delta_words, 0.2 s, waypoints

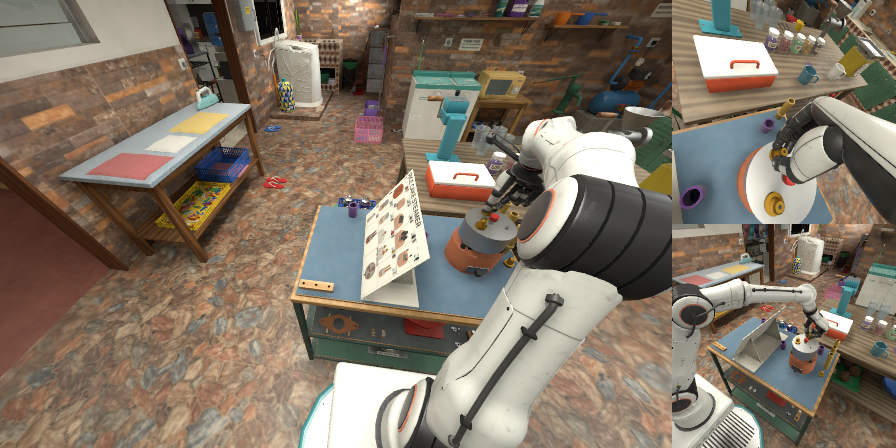R 527 493 582, -20 98 0, 83 17 53, 9, tips 21 48 176, 34 77 177, 9 82 176, -14 61 79, -31 59 72. Base. Camera 730, 0 71 71, 100 0 0

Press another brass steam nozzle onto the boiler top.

R down 9 near 1 tipnear 1 ccw 1 close 9t502519494i498492497m500491496r499500500l501500500 B500500500
